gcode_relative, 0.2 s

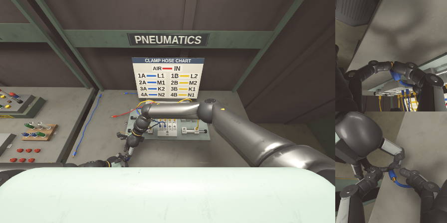R 275 248 130, -53 50 -68, 85 37 -38, 31, tips 0 -25 145, 23 103 129, 0 23 147, -23 36 146. L 233 257 63, 27 -33 -90, 85 52 7, 0, tips 0 11 130, 23 -93 136, 0 -7 131, -23 -93 136. Base. Head 0 57. Camera 125 4 818, 54 0 -84, 0 -100 0

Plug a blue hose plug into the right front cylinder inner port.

T1 G91 G1 X-8.9 Y-0.4 Z-2.9 A-2.0 B-1.1 C-2.2 S30.5
T2 G91 G1 X-4.9 Y-1.2 Z1.8 A2.1 B-7.4 C-5.9 S0.6
T2 M100 (index) 0.0 1.3 1.3
T2 M100 (middle) 0.0 1.1 -1.2
T2 M100 (ring) 0.0 1.6 1.6
